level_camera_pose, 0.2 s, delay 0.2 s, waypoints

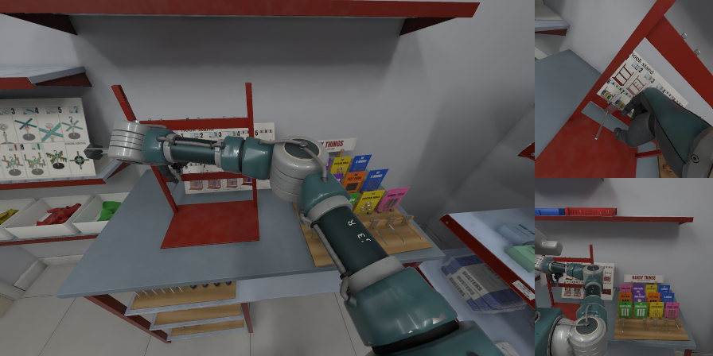R -286 343 445, 1 99 15, -11 -15 98, 14, tips 15 27 125, 15 67 125, 7 43 73, -10 41 65, -21 39 59. Base. Camera 571, 0 63 78, 100 0 0
R428586361501599515489485598014t500500500i500500500m500500500r500500500l500500500 B500500500

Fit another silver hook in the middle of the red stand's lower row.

R454590354501599515489486598013t500501499m500500501r500499501
